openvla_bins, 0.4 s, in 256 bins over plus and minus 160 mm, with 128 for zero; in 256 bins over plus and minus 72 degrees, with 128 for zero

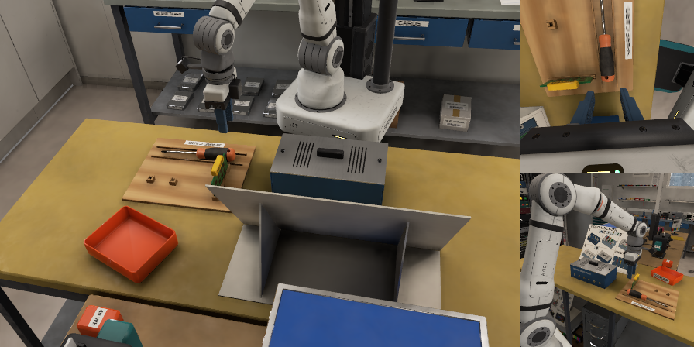R -83 -124 1193, 7 75 66, 22 -66 72, 39. Camera 1712, -7 -74 -67

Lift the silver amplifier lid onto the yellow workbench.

204 136 90 128 128 129 84
